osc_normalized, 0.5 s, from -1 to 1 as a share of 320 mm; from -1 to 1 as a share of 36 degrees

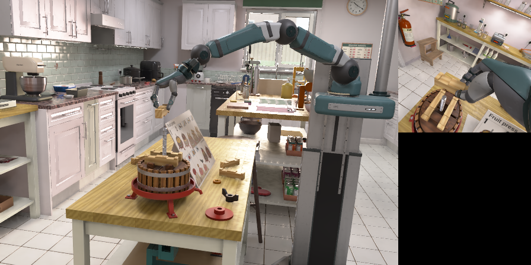R 532 -642 348, 37 5 -93, 13 -99 0, 19, tips 15 30 124, 20 63 125, 4 64 125. Base. Camera 1729 -186 531, -94 -25 -21, -27 96 4

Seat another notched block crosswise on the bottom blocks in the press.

[0.003, 0.003, -0.002, 0.000, 0.000, 0.000, 0.92, 0.000, 0.000, 0.000, 0.000, 0.000, 0.000, 0.000, 0.000, 0.000, 0.137, -0.004, -0.090]
